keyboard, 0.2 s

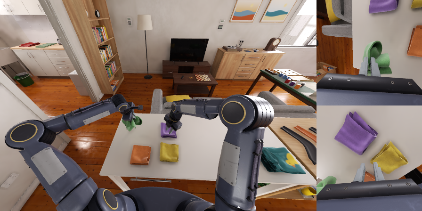R 74 605 427, -18 98 1, 62 12 -77, 22. L -169 541 497, 11 90 42, -6 42 -90, 7. Base. Camera 1595, 0 66 75, 100 0 0

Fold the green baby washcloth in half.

L> d1 r25 s6 k4 l2
